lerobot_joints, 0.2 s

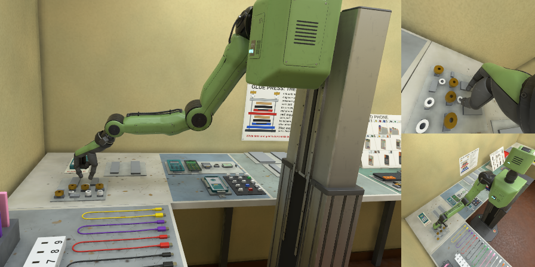R joints 21 13 63 -49 21, 600 -310 51, 1 -1 -100, 93 -36 2, 11, tips 15 29 125, 15 65 126, 6 43 75, -10 40 66. Torso joints 832. Base. Camera 424 767 478, -21 -95 -23, -98 20 7
{"j1.pos": 21.2, "j2.pos": 13.4, "j3.pos": 63.3, "j4.pos": -49.0, "j5.pos": 20.5, "grip.pos": 11, "thumb_x.pos": 15.2, "thumb_y.pos": 28.5, "thumb_z.pos": 124.7, "index_x.pos": 14.9, "index_y.pos": 65.0, "index_z.pos": 125.8, "middle_x.pos": 6.2, "middle_y.pos": 43.4, "middle_z.pos": 74.6, "ring_x.pos": -10.2, "ring_y.pos": 40.2, "ring_z.pos": 65.7, "t1.pos": 831.8, "forward.pos": 0.0, "left.pos": 0.0, "turn_left.pos": 0.0}

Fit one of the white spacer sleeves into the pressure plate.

{"j1.pos": 21.1, "j2.pos": 13.4, "j3.pos": 64.1, "j4.pos": -49.6, "j5.pos": 20.5, "grip.pos": 11, "thumb_x.pos": 15.1, "thumb_y.pos": 28.6, "thumb_z.pos": 124.7, "index_x.pos": 14.7, "index_y.pos": 65.0, "index_z.pos": 125.8, "middle_x.pos": 6.2, "middle_y.pos": 43.4, "middle_z.pos": 74.7, "ring_x.pos": -10.2, "ring_y.pos": 40.8, "ring_z.pos": 65.1, "t1.pos": 823.9, "forward.pos": -0.1, "left.pos": 0.0, "turn_left.pos": 0.0}
